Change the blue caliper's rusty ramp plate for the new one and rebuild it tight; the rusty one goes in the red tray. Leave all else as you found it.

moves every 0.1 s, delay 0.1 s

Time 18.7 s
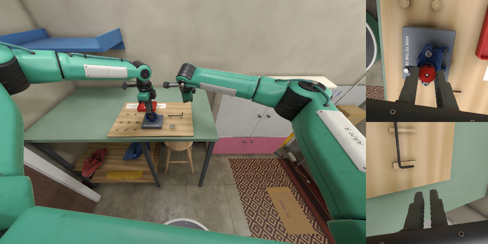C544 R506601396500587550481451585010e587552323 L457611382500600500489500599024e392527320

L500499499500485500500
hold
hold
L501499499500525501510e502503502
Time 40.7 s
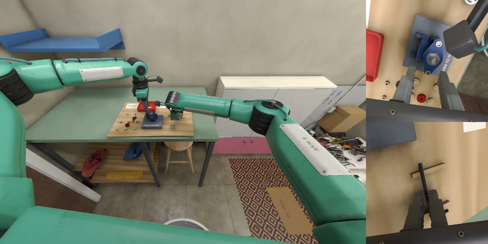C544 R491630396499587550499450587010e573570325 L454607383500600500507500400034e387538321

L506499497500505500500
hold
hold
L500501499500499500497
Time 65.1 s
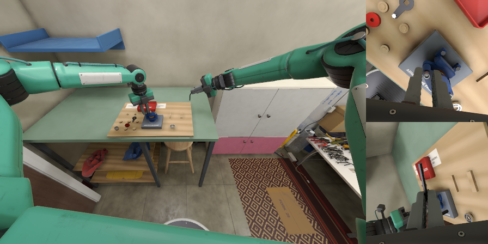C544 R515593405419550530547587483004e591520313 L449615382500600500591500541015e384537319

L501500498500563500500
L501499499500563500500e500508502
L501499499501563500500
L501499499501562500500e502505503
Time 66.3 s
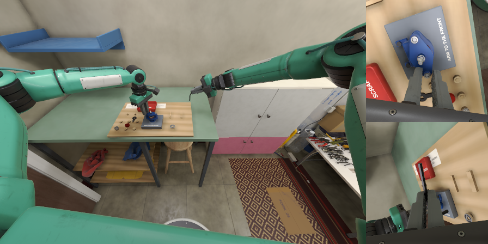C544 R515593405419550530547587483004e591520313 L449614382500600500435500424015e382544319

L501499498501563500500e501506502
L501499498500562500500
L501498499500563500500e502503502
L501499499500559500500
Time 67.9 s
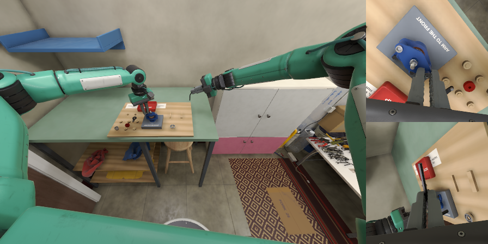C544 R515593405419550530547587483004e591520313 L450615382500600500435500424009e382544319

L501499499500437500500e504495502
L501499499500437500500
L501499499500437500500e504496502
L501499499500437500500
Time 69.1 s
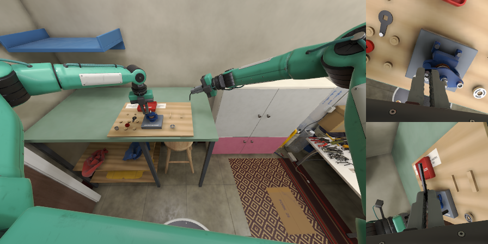C544 R515593405419550530547587483004e591520313 L450615382500600499592500540008e385537319

L501499500501437500500e505493501
L501499500500437500500
L500499500500437500500e505493501
L500499499501438500500
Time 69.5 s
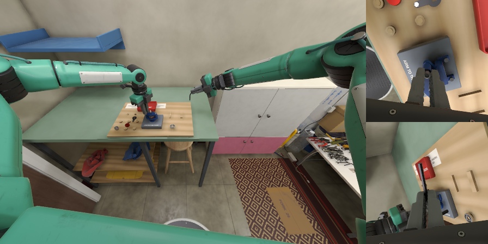C544 R515592405419550530547587483004e591520313 L450614382500600499526501597008e386534319

L500499499501442500500e506493502
L500499499500462500500
hold
hold
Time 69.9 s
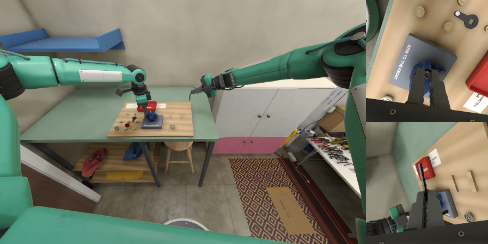C544 R515593405419550530547587483004e591520313 L450614382500600500470500596008e386532318

hold
hold
L501499499501525500506
L500499499501550500500e500508503
L500499499500562500500
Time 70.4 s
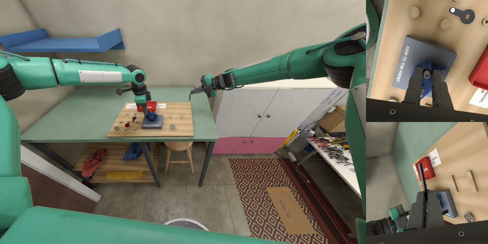C544 R515593405419550530547587483004e591520313 L450615382500600500504500600014e386533318

L501499499500562501500e501507503
L501499499500562500500
L501499499500563500500e500509503
L500499499500563500500
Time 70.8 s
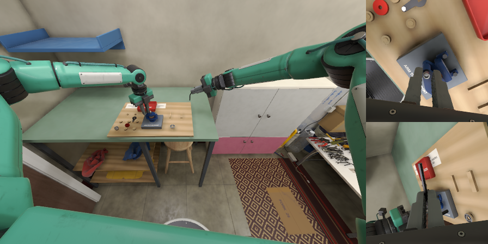C544 R515593405419550530547587483004e591520313 L450615382500600500581500559014e384536319

L501499499500562500500e501508503
L501499498500562500500
L501499499501562500500e501505502
L500499499501563500500
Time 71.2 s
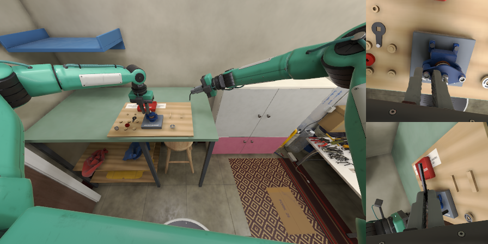C544 R515593405419550530547587483004e591520313 L450615382500600500597500474014e383539319

L501499499500563501500
L501499498500562501500e502506503
L500499499500562500500
L500498499500563500500e501506502
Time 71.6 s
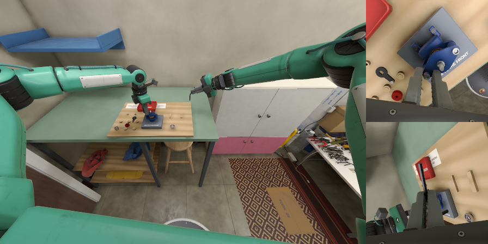C544 R515593405419550530547587483004e591520313 L450615382500600500540500408014e383542319

L500499499500563500500
L501499499501562500500e501505502
L501499499500562500500
L501499499500563500500e502503502
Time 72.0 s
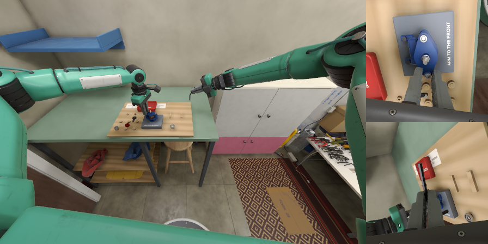C544 R515593405419550530547587483004e591520313 L450615382500600500453500412014e382544319

L501499499500563500500
L501498499501562500500
L500499498501562500500e501505502
L500499498500562500500
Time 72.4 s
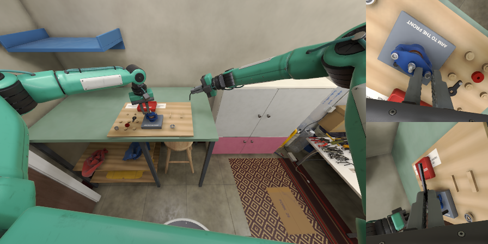C544 R515593405419550530547587483004e591520313 L450615382500600500402500482014e382546319

L501499499500558500500
L501499499500538500500e502503502
L501499499501515500500
L501498499
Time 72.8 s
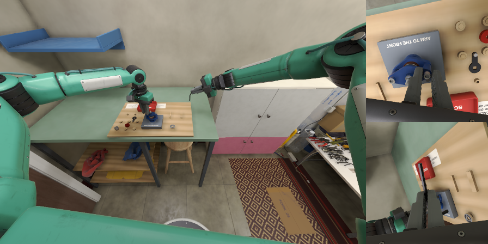C544 R515593405419550530547587483004e591520313 L450615382500600500407500537014e382547319

L500499499500500500500
hold
hold
L501498499500475500492
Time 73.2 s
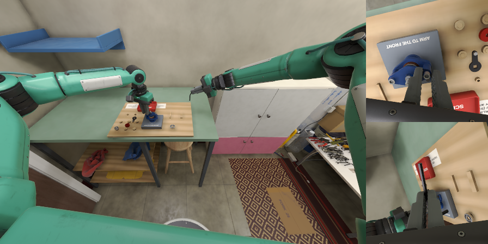C544 R515593405419550530547587483004e591520313 L450615382500600500407500537014e382547319

L501498499500450500500e504496502
L501499499500438500500
L501499499500438500500
L501499499500438500497e503498502
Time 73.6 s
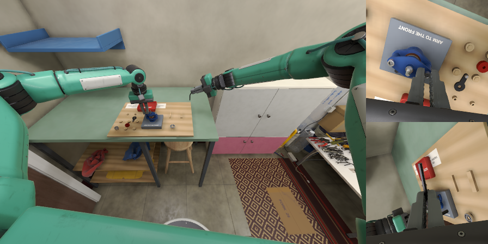C544 R515592405419550530547587483004e591520313 L450615382500600500408500461009e382545319

L501499499500437500500
L501499499500437500500e504495502
L501499499500438500500
L501499499500438500500e505493502
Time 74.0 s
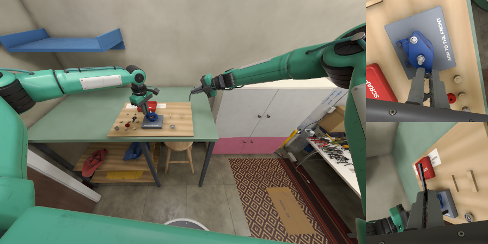C544 R515593405419550530547587483004e591520313 L449615382500600500474500404008e382544319

L501499499500438500500
L501499499500437500500
L501499499500437500500e504496502
L501499499500437500500
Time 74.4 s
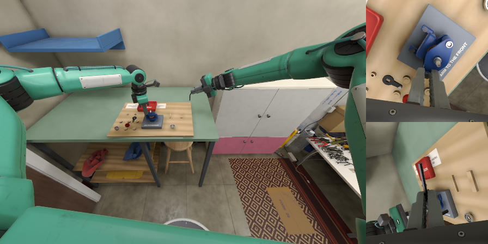C544 R515593405419550530547587483004e591520313 L450615382500600500559500419008e383541319

L501499500500438500500e505494502
L501499500500438500500
L501499500500437500500e505494502
L501499500500437499500
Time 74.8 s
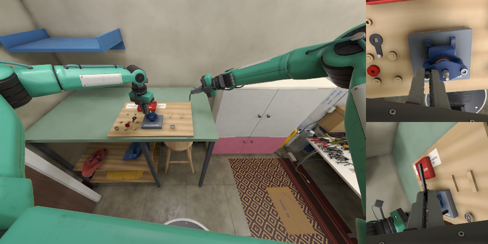C544 R515593405419550530547587483004e591520313 L450615382500600500600500495008e384539319

L501499500501437500500e504494501
L501499500501438500500
L501499500500438500500e505493501
L501499500500437500500
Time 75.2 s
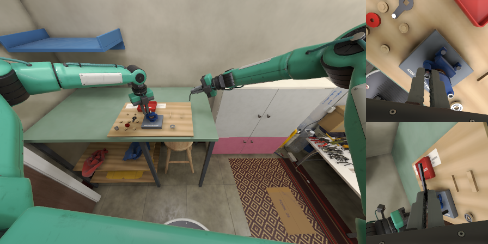C544 R515593405419550530547587483004e591520313 L450615382500600500566500575008e385536319

L500499500501438500500e506493502
L500499499501438500500
L500499499500441500500e506492501
L500499499500462500500
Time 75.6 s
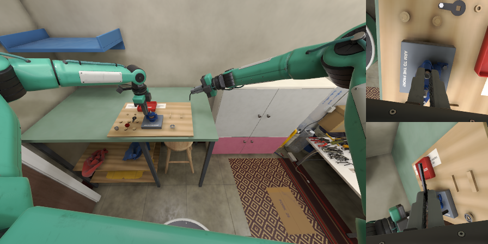C544 R515593405419550530547587483004e591520313 L450614382500600500484500599008e386532318

hold
hold
hold
hold
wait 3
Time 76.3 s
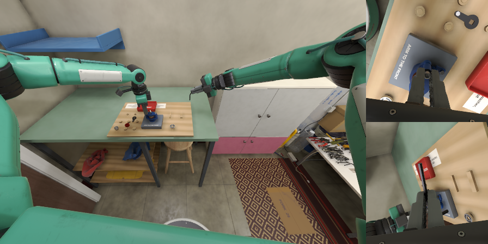C544 R515592405419550530547587483004e591520313 L450614382500600500472500596008e386531318

L500499499500524500506
L500499499501549500500e499507502
L500499499501561500500
L500499499500563500500
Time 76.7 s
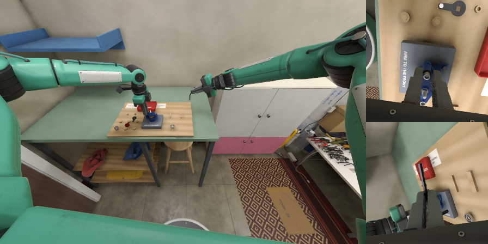C544 R515592405419550530547587483004e591520313 L449614382500600500526500596014e385534318

L501499499500563500500e500509503
L501499499500563500500
L501499499501563501500
L500500498500562501500e501508503
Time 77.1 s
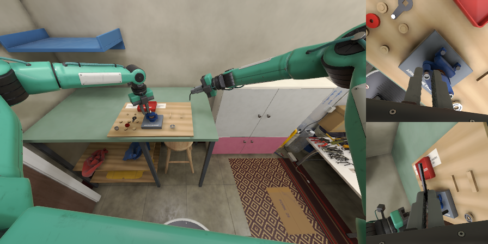C544 R515593405419550530547587483004e591520313 L449615382500600500592500539014e384538319

L500499498500562500500
L501498499500563500500e501505502
L501499499500563500500
L501499499500562500500e502506503
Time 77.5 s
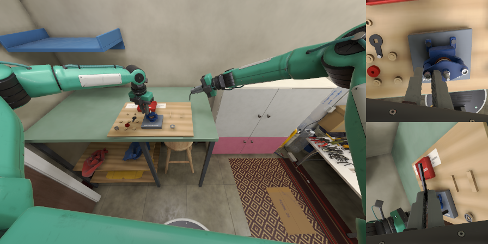C544 R515592405419550530547587483004e591520313 L449614382500600500588500452014e383540319

L501499499500562500500
L500499499501563500500e501505502
L500499499501563500500
L500499499500562501500
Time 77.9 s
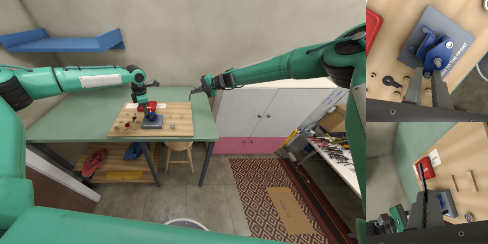C544 R515592405419550530547587483004e591520313 L449614382501600500517500401014e382542319

L501499499500562501500e502506503
L501499499500563500500
L501499498500563500500e502503502
L500499498500562500500
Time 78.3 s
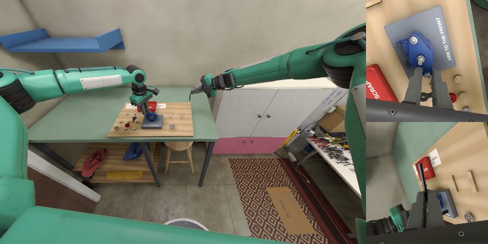C544 R515593405419550530547587483004e591520313 L449615382500600500434500425014e382544319

L501498499501562500500
L501499499501562500500e501505502
L501499499500563500500
L501498499500559500500e502503502
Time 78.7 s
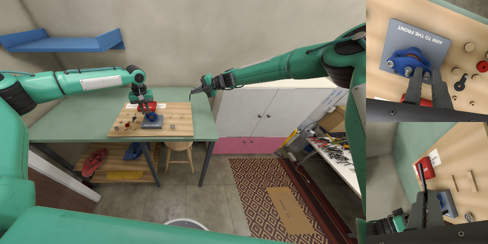C544 R515593405419550530547587483004e591520313 L450615382500600500400500505014e382546319

L500499499500538500500
hold
hold
hold
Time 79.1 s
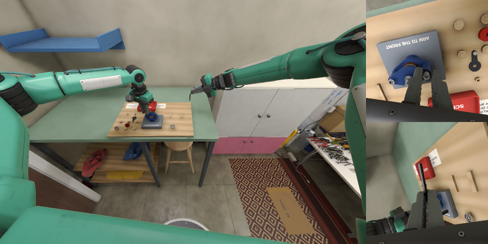C544 R515593405419550530547587483004e591520313 L449615382500600500407500538014e381547319

hold
hold
L501499499
L502499499
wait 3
L500498499500476500485
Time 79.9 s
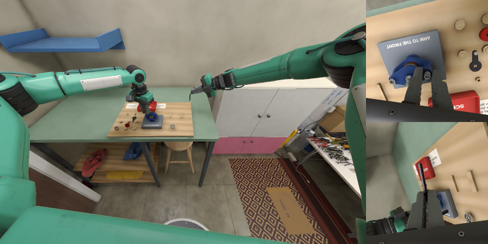C544 R515593405419550530547587483004e591520313 L450615382500600500407500537014e382547319

L500498499500451500500e503498502
L500499499500439500500
L501499499500437500500e504495502
L501499498500437500500
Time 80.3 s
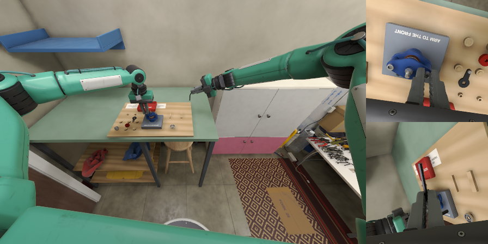C544 R515593405419550530547587483004e591520313 L449615382500600500404500472008e382546319

L501499499500438500500e504495502
L501499499500438500500
L501499499500438500500e504496502
L501499499500437500500
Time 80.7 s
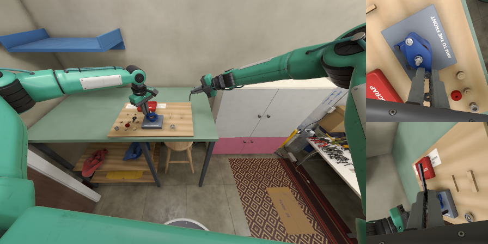C544 R515593405419550530547587483004e591521313 L449615382500600500462500407008e382544319

L501499499500437500500e504496502
L501499499500438500500
L501499499500438500500e505494502
L501499499500438500500
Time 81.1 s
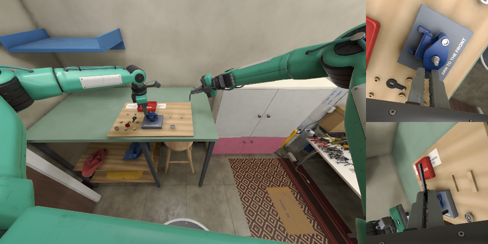C544 R515593405419550530547587483004e591521313 L449615382500600500548500413008e383541319

L501499500500437500500e504494501
L501499500500437499500
L501499500500438499500e504496502
L501499500500438500500
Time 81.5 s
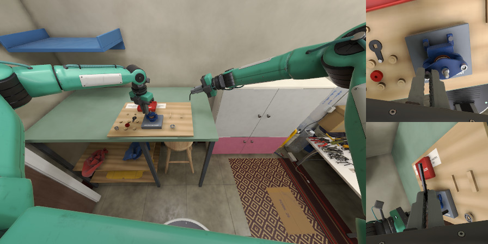C544 R515592405419550530547587483004e591520313 L449614382500600500599500484008e384539319

L501499500500437500500e506492502
L501499500501437500500
L500498499501438500500
L500498499500438500500e505493501
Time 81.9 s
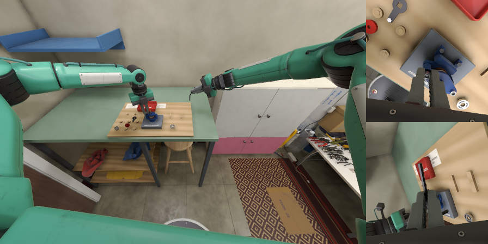C544 R515593405419550530547587483004e591520313 L450614382500600500574500567008e385536319

L500498499500437500500
L501497499500437500500
L500498499500442500500e506493502
L500498499500463500500
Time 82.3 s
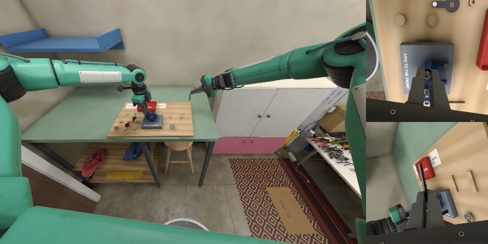C544 R515592405419550530547587483004e591520313 L450614382500600500494500600008e386532318

L500498499501485501500
hold
L500499499500500500500
hold
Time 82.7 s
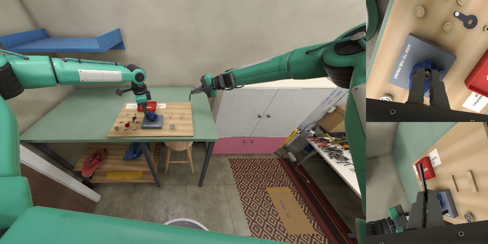C544 R515593405419550530547587483004e591520313 L450614382500600500472500596008e386531318

hold
L500499499500500500510
L500499499500500500506
hold
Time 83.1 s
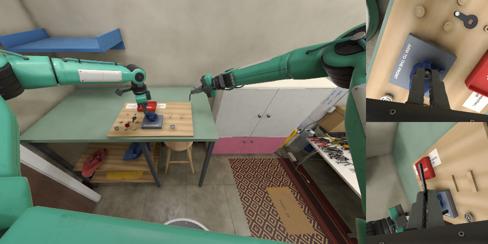C544 R515593405419550530547587483004e591520313 L449614382501600500472500596018e386532318

hold
L501498498500503501500
L501496498500519501500
L501493499500537500500
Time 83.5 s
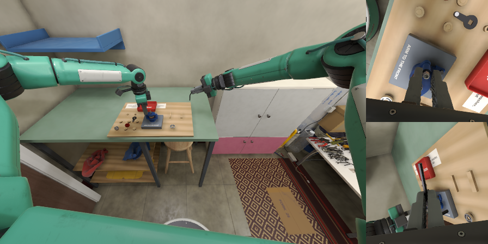C544 R515593405419550530547587483004e591520313 L449614382500600500476500597014e386532318

L501491499500546500500e499505501
L500491499501548500500e500502501
L501490499501548500500e500503501
L501491499500549500500e500506502
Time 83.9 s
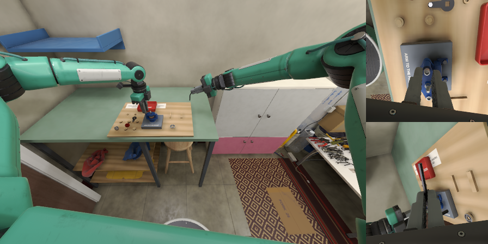C544 R515593405419550530547587483004e591520313 L449611382500600500540500592014e385533318

L503492499500553500500e502505503
L505492499500558500500e503505504
L508494499500560500500e504507505
L509497499500560501500e506506506
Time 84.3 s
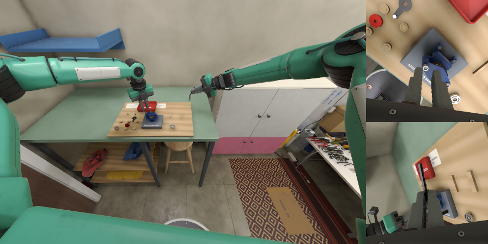C544 R515593405419550530547587483004e591520313 L451608382500600500593500537014e385535318

L510499499500561501500e507507507
L511499499500561500500e507507507
L511500498500561500500e507508507
L511499499500561500500e508507507
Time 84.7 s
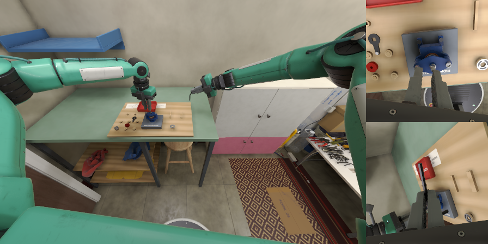C544 R515593405419550530547587483004e591520313 L455608382500600500588500452014e386537320

L511499499500561500500e508507507
L511499499500561500500e508507507
L510499498501561500500e506508506
L510499499501561500500e507507506
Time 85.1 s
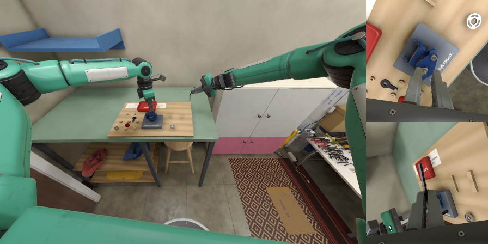C544 R515593405419550530547587483004e591520313 L459607382500600500519500402014e389540322

L510501499500560500500e507508506
L509502499500561501500e508506506
L506505499500561500500e504508504
L503508499500561500500e503510504
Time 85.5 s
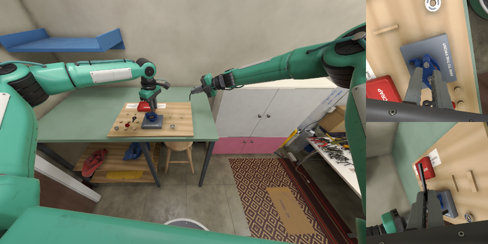C544 R515593405419550530547587483004e591520313 L463608382500600500437500422014e391542324

L500509499500561500500e501512503
L500509499501561500500e502510503
L500509499501560500500e502510503
L501508499500555500500e501509502
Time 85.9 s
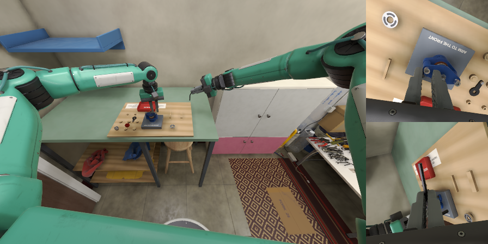C544 R515593405419550530547587483004e591520313 L463613382500600500400500498014e390546325

L501505499500535500500
L500501499500514500500
hold
hold
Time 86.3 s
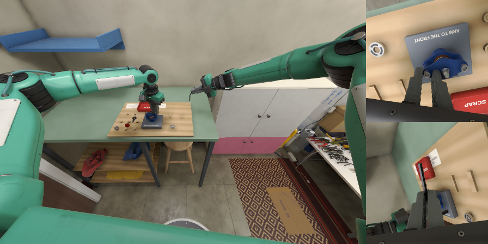C544 R515593405419550530547587483004e591520313 L463615382500600500408500540014e390548325

L501499498500475500486
L501499498500450500500e504498502
L500499499500439500500
L500499499500438500500e503496501
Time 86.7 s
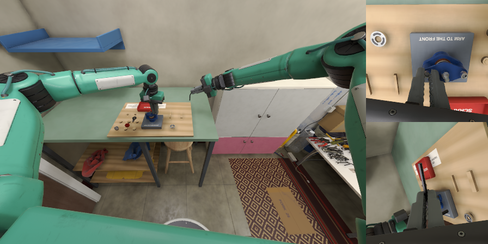C544 R515593405419550530547587483004e591520313 L463614382500600500400500496008e390547325

L501499499500437500500
L501499499500437500500e503496501
L501499499500438500500
L501499499500438500500e503496501
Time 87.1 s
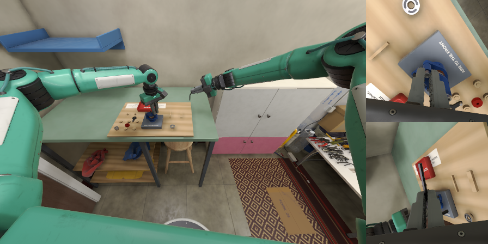C544 R515593405419550530547587483004e591520313 L463614382500600500441500419008e391545325

L501499499500437500500
L501499499500437500500e504494501
L501499499500438500500
L501499499500438500500e504494501
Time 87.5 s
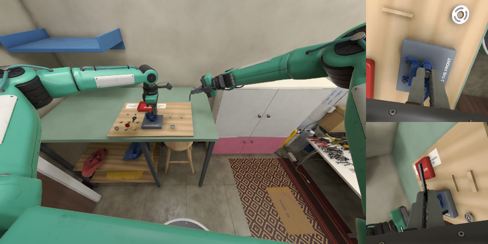C544 R515593405419550530547587483004e591520313 L463614382500600500527500404008e391543325

L501499499500437500500
L501499499500437500500e504495501
L501499499500438500500
L501499499500438500500e505493501
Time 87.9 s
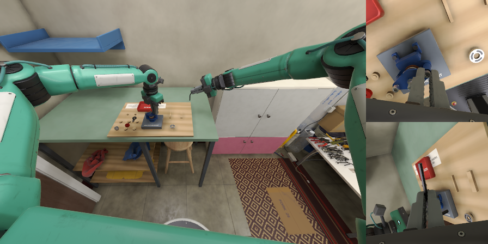C544 R515593405419550530547587483004e591520313 L463614382500600500592500460008e392540324

L501499499500437500500
L500499499500437500500
L500499499500438500500e505494501
L500499499500438500500
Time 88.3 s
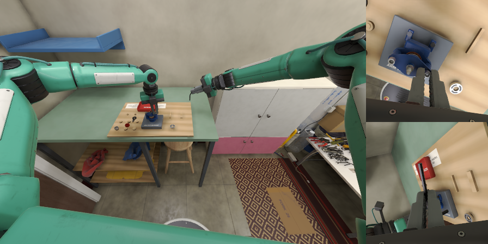C544 R515593405419550530547587483004e591520313 L463614382500600500588500547008e393537324

L500499499500437500500e506492501
L500499499500437500500
L500499499500437501500e507491501
L500499499500442501500
